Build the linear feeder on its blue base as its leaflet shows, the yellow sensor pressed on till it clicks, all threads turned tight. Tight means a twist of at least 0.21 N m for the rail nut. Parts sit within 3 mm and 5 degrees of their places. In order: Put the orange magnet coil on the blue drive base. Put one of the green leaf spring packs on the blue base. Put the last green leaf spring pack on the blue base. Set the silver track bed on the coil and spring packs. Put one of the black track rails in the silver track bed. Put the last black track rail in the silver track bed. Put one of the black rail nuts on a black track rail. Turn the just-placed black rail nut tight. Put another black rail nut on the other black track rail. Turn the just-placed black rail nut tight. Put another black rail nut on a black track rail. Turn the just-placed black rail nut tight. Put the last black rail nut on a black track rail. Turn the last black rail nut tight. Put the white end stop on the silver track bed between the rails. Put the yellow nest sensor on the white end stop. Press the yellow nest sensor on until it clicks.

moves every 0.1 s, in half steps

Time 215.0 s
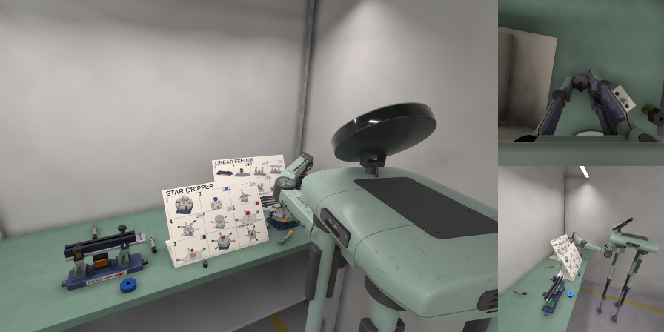C520 R571670621481593533587500550026e543623520

R500494500
R502484499
R505466490503494495500
R511450474507486489500
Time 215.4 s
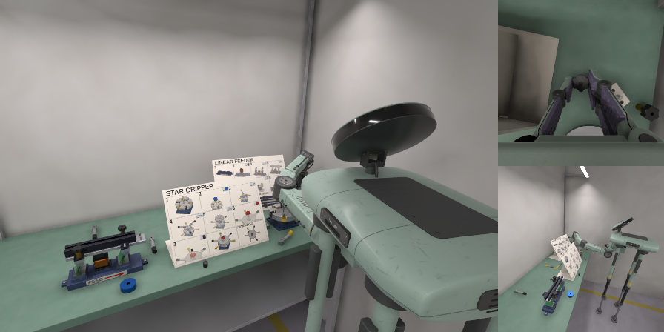C520 R572666619482593533585497552026e543622519

R521436450511476482500
R528428431515466473500e440470453
R528426419516454464500e434472445
R524428413515446458500e437478443
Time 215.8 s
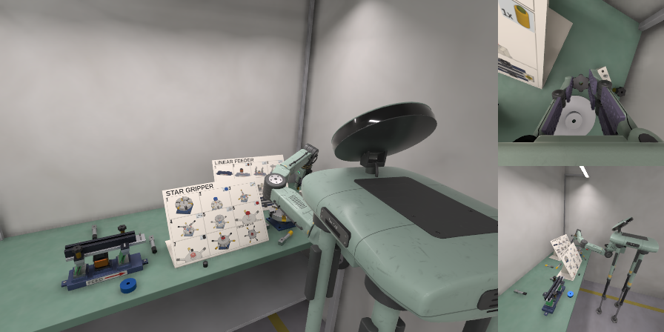C520 R577650604492591541565474571026e531616510

R516430412512440457500e447480447
R505430413508432458500e452478445
R493436419501428460500e465474452
R482440424499424463500e472472454
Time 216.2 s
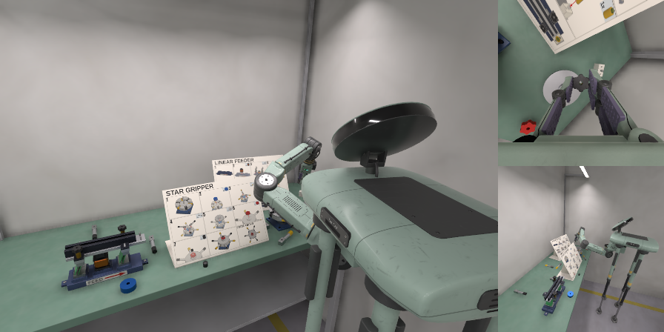C520 R578638588497590544520457588026e520611499

R471448436499426467500e477474459
R460454443499424467500e477476457
R448458453500422466500e476478455
R441462461501422468500e478480454
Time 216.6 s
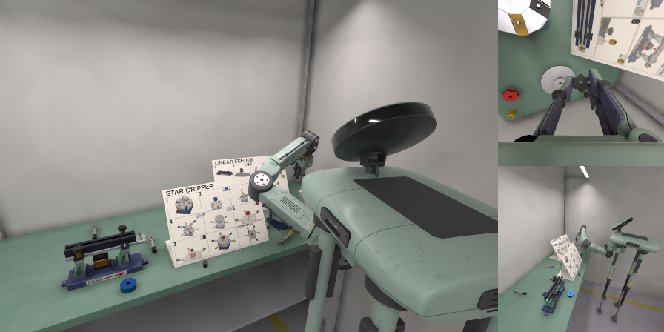C520 R568627575495590542454460579026e515606489

R435468469502422470500e481484458
R430472475504420472500e484486459
R426476484504420472500e484488461
R422480490507422473500e487488464
